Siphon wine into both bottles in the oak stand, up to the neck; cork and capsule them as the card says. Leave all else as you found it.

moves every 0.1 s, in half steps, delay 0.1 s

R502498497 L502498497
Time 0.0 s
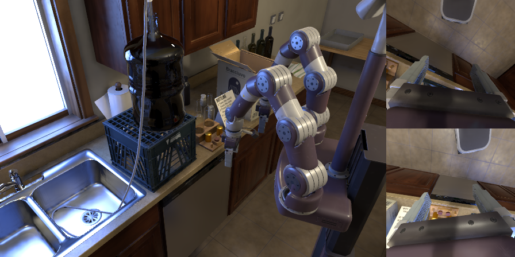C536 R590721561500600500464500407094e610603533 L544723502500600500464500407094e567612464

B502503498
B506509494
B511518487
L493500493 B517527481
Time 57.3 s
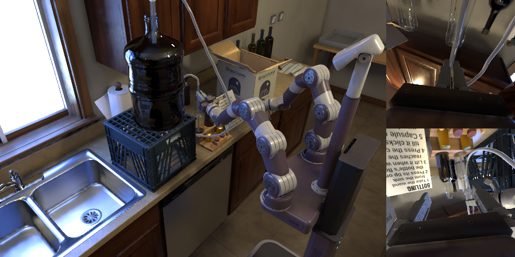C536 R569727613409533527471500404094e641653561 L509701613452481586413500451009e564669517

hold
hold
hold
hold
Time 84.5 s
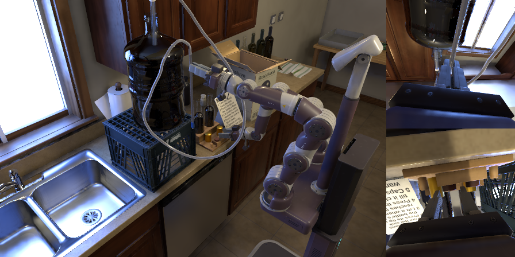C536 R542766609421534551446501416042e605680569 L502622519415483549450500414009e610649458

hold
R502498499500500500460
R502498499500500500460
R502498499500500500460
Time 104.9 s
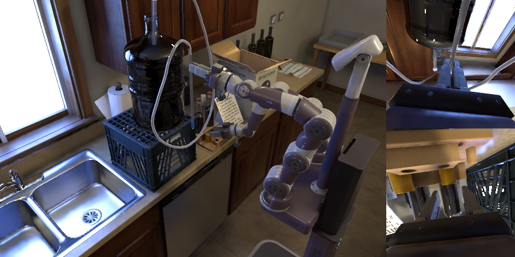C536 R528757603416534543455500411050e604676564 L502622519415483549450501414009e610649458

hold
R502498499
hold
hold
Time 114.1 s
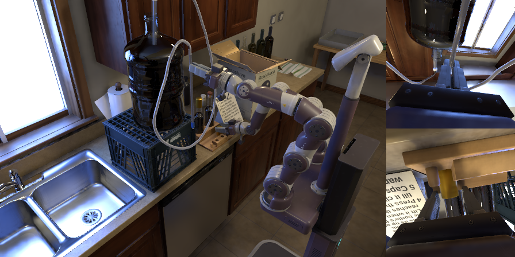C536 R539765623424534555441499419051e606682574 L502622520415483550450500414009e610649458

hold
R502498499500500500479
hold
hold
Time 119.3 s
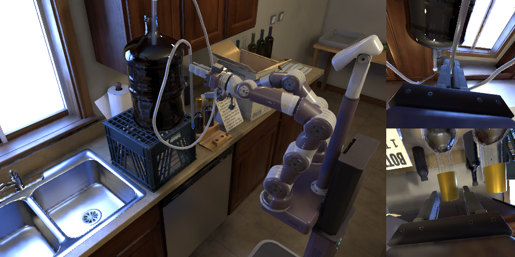C536 R526711632425534556441500420054e620660563 L502622520415483549450500414009e610649458

R566496458
R576508458499502498500
R581526466496504495500
R586540475494506492500
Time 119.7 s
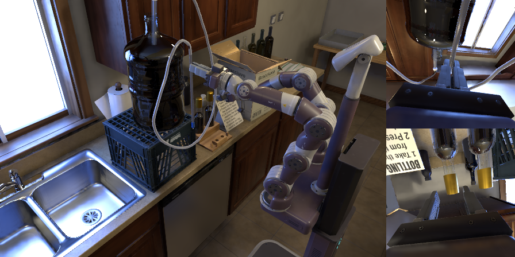C536 R541713623425535557440500420054e631654556 L502622519415483550450501414009e610649458

R589552480491510491500
R593558485491512491500
R592558488494512492500
R594552496494514492500e521492495
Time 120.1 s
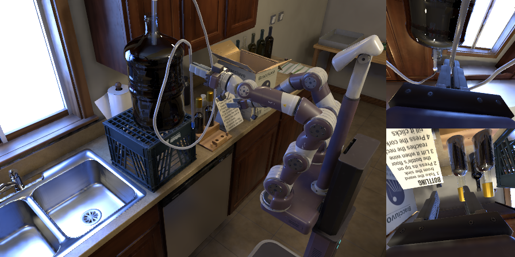C536 R560724619431542560434500425054e639653552 L502622519415483550450500414009e610649458

R596542507493518493500e516486501 Le502496499
R597528521494522495500e517488500
R600518536496526495500e522494496
R603508547496530495500e522496496
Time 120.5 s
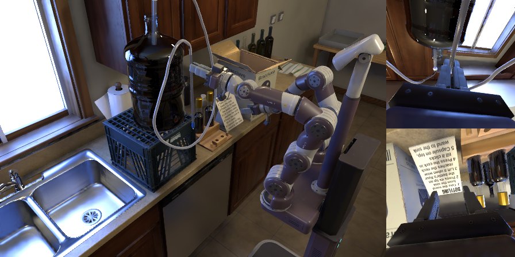C536 R584733623444547568423500436054e643651551 L502622519415483550450500414009e610648458

R604502551498532497500e520496498
R604500551498532497500e517498500
R605500553498534497500e514498502
R604500551496534498500e514500505
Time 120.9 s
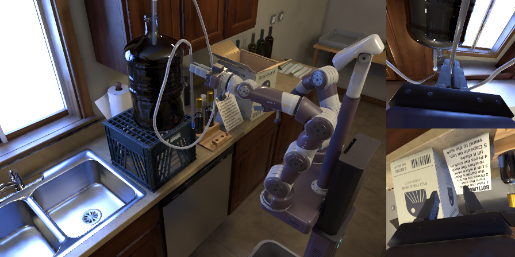C536 R603733633459550576412500452054e647650551 L502622519415483550450500414009e610648458

R604500548496534498500e513500508
R606498541499532498500e513500508
R608498533499532498500e514500505
R610500522496532498500e511500502
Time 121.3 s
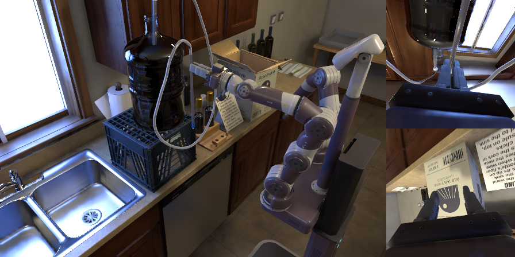C536 R626733643477552583403499474054e650650552 L502622519415483550450500414009e610648458

R610500512496532498500e513496501 Le498508501
R610498505496532498500
R611500496496532498500
R612498488499532498500
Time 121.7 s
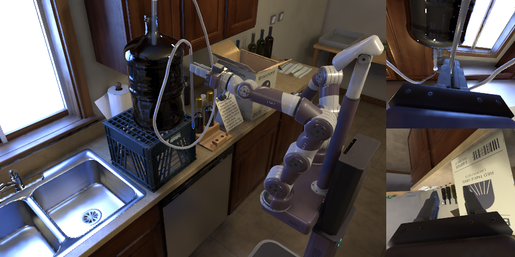C536 R649733645497554584400499496054e653649551 L502622519415483550450500414009e610649458

R612500478497534500500
R613500472496534498500
R615500471496534498500
R615500471497534500500
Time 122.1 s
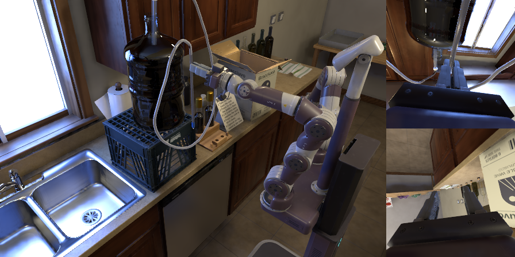C536 R677734639518556580403500523054e655649549 L502622519415483549450500414009e610649458

R613500472497534500500
R604500474497532500500
R587500477497526500500
R557498483497518500500
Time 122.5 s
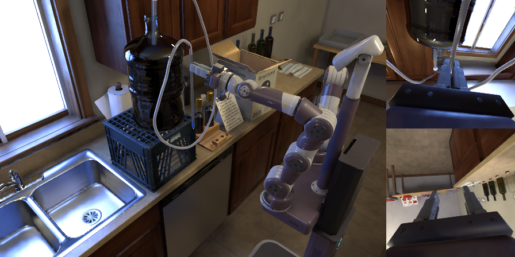C536 R696734634533558574409499541054e658649550 L502622519415483550450500414009e610649458

R526498491
hold
hold
hold
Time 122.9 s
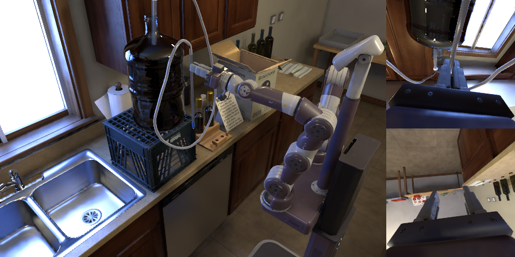C536 R702734633537559572411500546054e658649550 L502622519415483549450500414009e610649458

hold
hold
hold
hold
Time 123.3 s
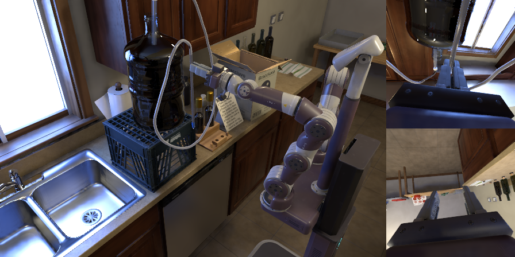C536 R702734633537559572411500546054e658649550 L502622519415483549450500414009e610649458

R498500501 B501501500
B503506500
R497498500 B507513500
B511520500
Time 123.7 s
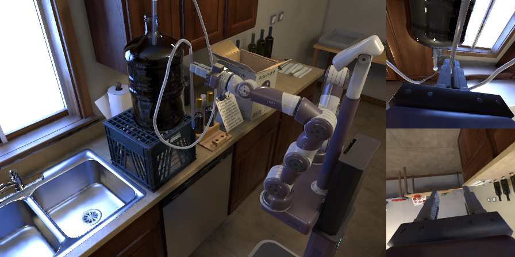C536 R701734633537559572411500546054e655649549 L502622519415483549450500414009e607649457

L486504495500500500500 B514526501
B517532501
B520537500
L497498500 B523542500
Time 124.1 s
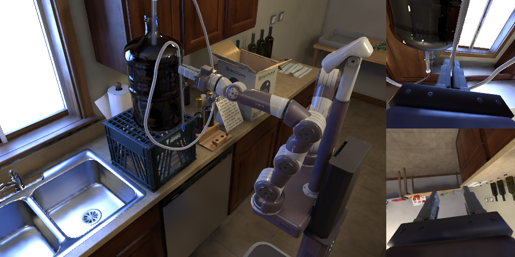C536 R684734627537559572411500546054e641649544 L485622513415483549450500413009e592649451

B526547501
B528551501
B530555501
B532558501
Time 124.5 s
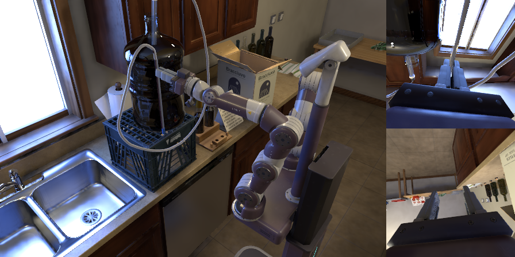C536 R663734620537559572411500546054e616649535 L464622505415483549450500413009e568649443

B533559501
B533560501
B533562501
B533562501
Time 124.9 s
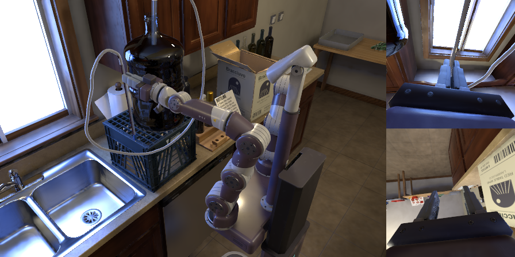C536 R630734608537559572411500546054e587649525 L432622493414483549450500413009e539649432

B533560501
B532558501
B531556501
B529553501
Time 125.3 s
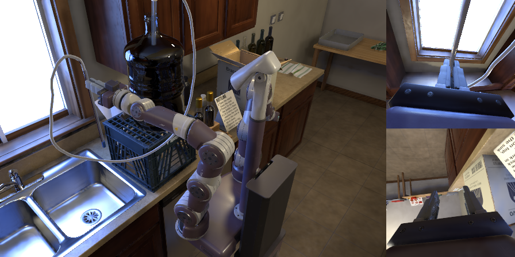C536 R601734598537558572411500545054e559649515 L403622482414483549451500413009e512649422

B527550501
B525545500
B522540500
B519535501
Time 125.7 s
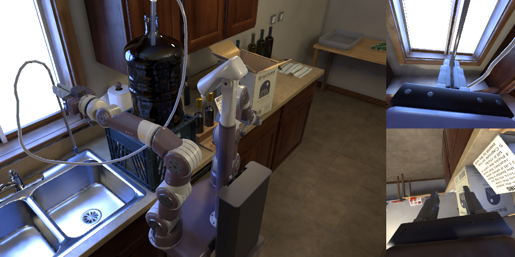C536 R579733590537558572411500545054e538649507 L381622474414483548451500413009e490649414

B516529501
B513523500
B509517500
B505510500
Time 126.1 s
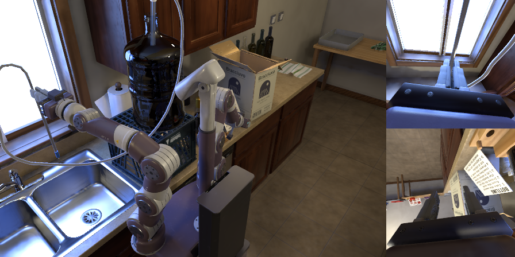C536 R567734586537558572411500545054e526649502 L369622469414483548451500413009e479649409

hold
hold
hold
hold
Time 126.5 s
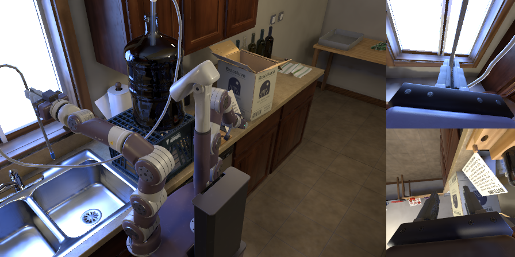C536 R567734586537559572411500545054e525649502 L370622469414483548451500413009e478649409

hold
hold
hold
hold
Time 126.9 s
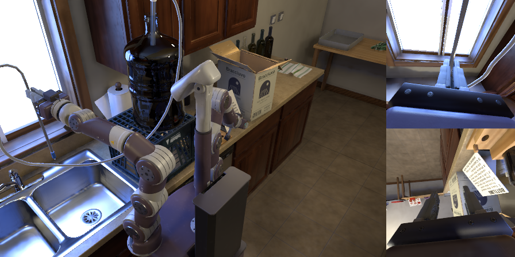C536 R567734585537559572411500545054e525649502 L369622469414483548451500413009e478649409

hold
hold
L496524512498502497500
L492552527495506493500
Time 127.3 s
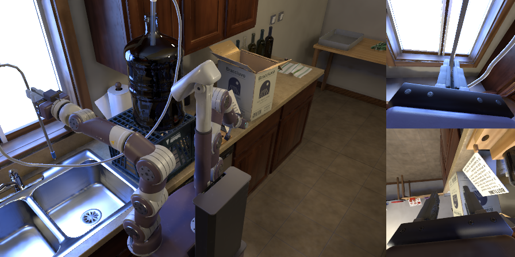C536 R567734586537559572411500545054e525649502 L370622469414483549451500413009e477649409

L491574543494508492500
L491588553493510490500
L492594555492510489500
L492596555492512489500
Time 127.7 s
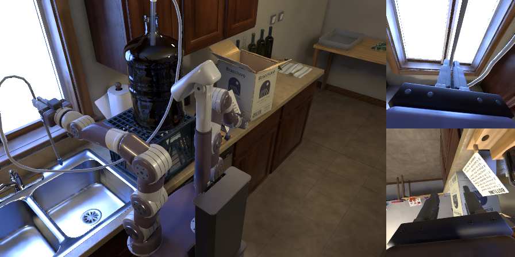C536 R567734586537559572411500545054e525649502 L367640479417491555445500416009e472648410

L492594555492512489500
L492594555491510487500
L492594555490510490500
L492596555490510490500
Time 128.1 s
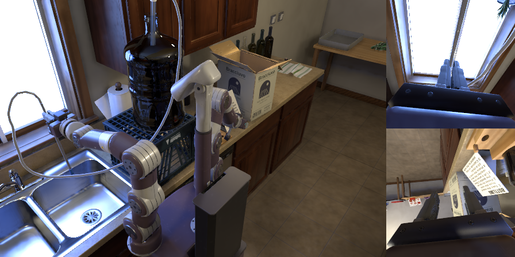C536 R567734586537559572411500545054e525649502 L365661491421503561439500421009e463646416

L491596553490508490500e450494540
Re502498503 L492596552490508490500e446494545
L493596549491508487500
L491596546491508487500
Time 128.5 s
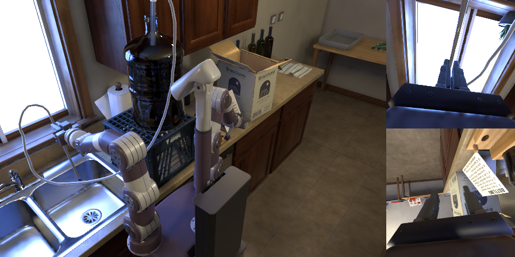C536 R567734586536559572411500545054e525649502 L363685505426515565434500425009e452646426

L488596542490506485500
L489598540488504484500
L489600532489502481500
L488602528489502478500
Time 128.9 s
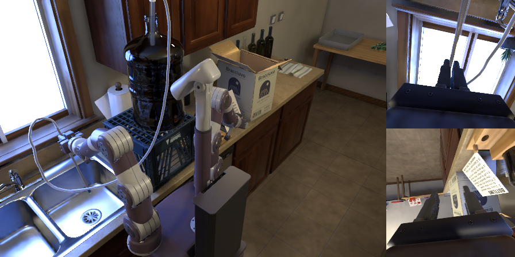C536 R567734586536559572411500545054e525649502 L360708514431529566432503427009e440650437

L486604525488500476500
L484604519487498475500
L485606513486496473500
L484606512486494470500
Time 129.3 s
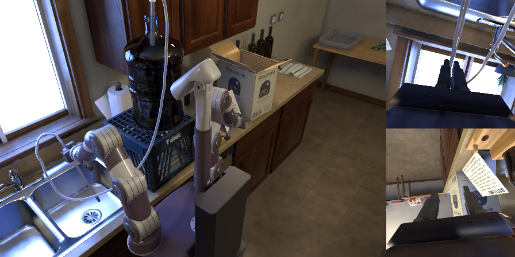C536 R567734586536559572411500545054e525649502 L357729519437546562433508426009e429657448

L485606510485492469500
L484604509485490472500
L485600506486490470500
L487596502486488470500
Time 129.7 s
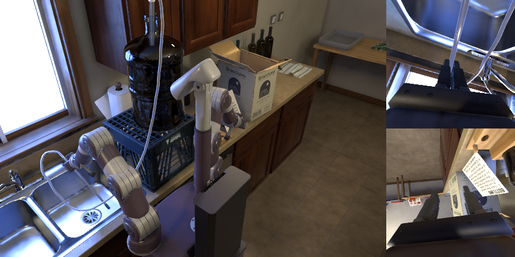C536 R567734586536559572411500545054e525649502 L353756522448568551442515420009e419668458

L488592496488486472500
L488588494489484471500
L487586492489482471500
L489584491486482473500
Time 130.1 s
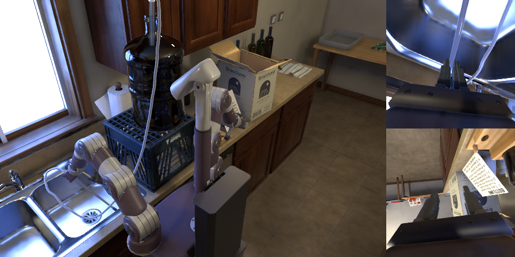C536 R567734586536559572411500545054e525649502 L351774522458581540454519413009e410681465

L492580489486484476500
L495576486486486480500
L498572484484488484500
L501572484482490485500
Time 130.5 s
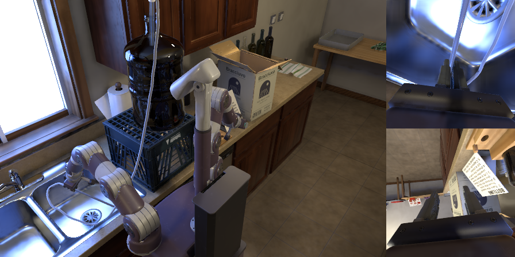C536 R567734586537559572411500545054e525649502 L349795519471593524469514406009e404695470

L504570485484490487500
L503568483484490487500
L503566483484492487500
L502562486485494489500
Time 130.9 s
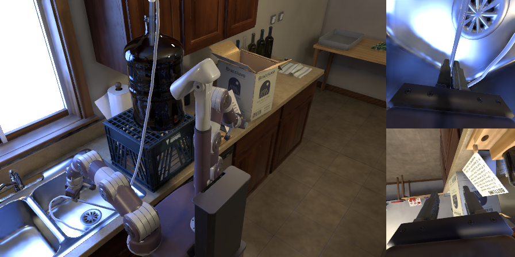C536 R567734586536559572411500545054e525649502 L349810516480598509477504403009e401711474

L503550490491496494500
L501536494496498498500
L500528497
L502524499
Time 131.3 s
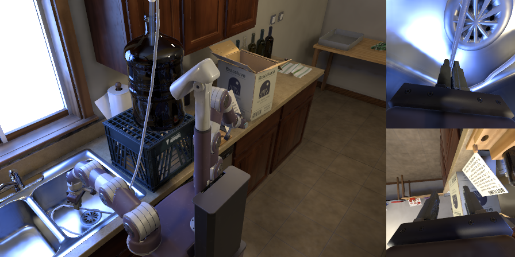C536 R567734586537559572411500545054e525649502 L349819515483598503479500402009e400722475

L502514499
hold
hold
L500502497500500500523
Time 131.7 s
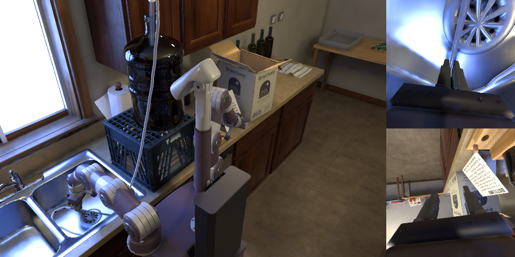C536 R567734586537559572411500545054e525649502 L349822515483598504479500402009e400724475

hold
hold
hold
L502482499
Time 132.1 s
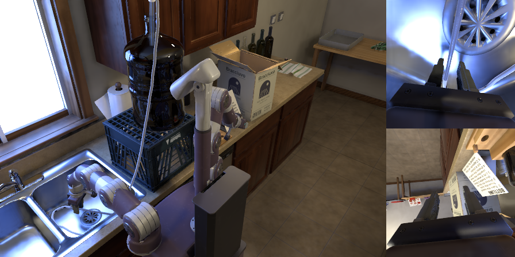C536 R567734586537559572411500545054e525649502 L349822515483598504479500402032e400724475

L500458500
L502442499
L502436496
L506432491
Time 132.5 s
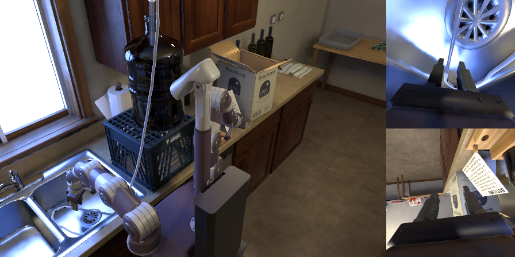C536 R567734586537559572411500545054e525649502 L350811515482598504479500402032e401714474

L513426481499502498500
L520418469499506498500
L526412460499506498500
L529410455499506498500
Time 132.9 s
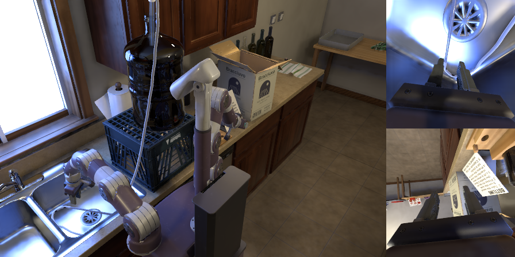C536 R567734586537559572411500545054e525649502 L354794509483598505476500403032e404694469

L531410454499508498500
L532410455499508498500
L531410457499506498500
L529410455499506498500
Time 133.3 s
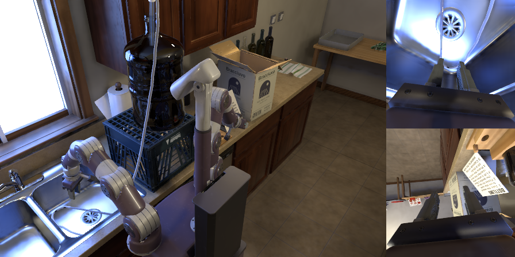C536 R567734586537559572411500545054e525649502 L360776501483598506471500404032e412675460

L531410454499506498500
L529418458499506498500
L522432465
L516454477499502498500
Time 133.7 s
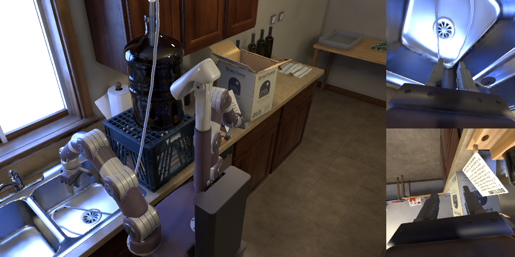C536 R567734586537559572411500545054e525649502 L366758492483598507467501406032e421662451

L508480490
L500496497
hold
hold
